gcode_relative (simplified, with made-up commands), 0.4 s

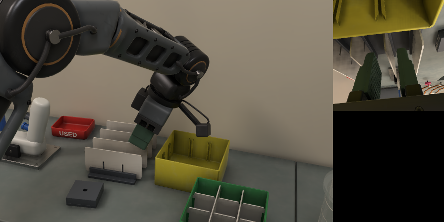R 539 92 80, -20 37 -91, -88 -47 0, 24. Base. Camera 27 -390 467, 70 57 -42, 65 -76 4

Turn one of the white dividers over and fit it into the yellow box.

G91 G1 X-3.6 Y6.6 Z-17.3 A0.0 B0.0 C0.0 S15.7
